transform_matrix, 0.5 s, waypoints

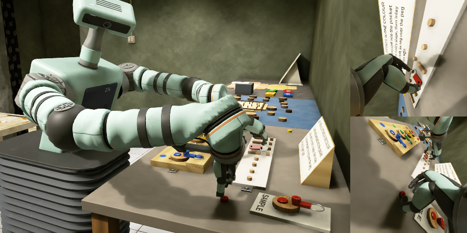R 665 -278 823, 0 0 -100, 2 100 0, 15, tips 14 20 91, 14 58 92, 5 36 62. L 686 39 838, 3 62 -79, -100 0 -4, 27, tips 13 -12 105, 13 -67 106, 5 -37 63. Base. Camera 776 -846 1118, -36 91 -23, 93 37 1
right matrix: -1.000 0.018 0.001 0.665 0.018 1.000 -0.001 -0.278 -0.001 -0.001 -1.000 0.823; gripper: 0.015; thumb: 0.014 0.020 0.091; index: 0.014 0.058 0.092; middle: 0.005 0.036 0.062
left matrix: 0.027 -0.999 0.034 0.686 -0.786 0.000 0.618 0.039 -0.617 -0.044 -0.786 0.838; gripper: 0.027; thumb: 0.013 -0.012 0.105; index: 0.013 -0.067 0.106; middle: 0.005 -0.037 0.063
base: 0.000 0.000 0.000

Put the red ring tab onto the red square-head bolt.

right gripper: 0.016; index: 0.014 0.059 0.092; middle: 0.005 0.036 0.061
left matrix: 0.026 -0.999 0.033 0.687 -0.791 0.000 0.611 0.055 -0.611 -0.042 -0.791 0.820; thumb: 0.013 -0.013 0.105
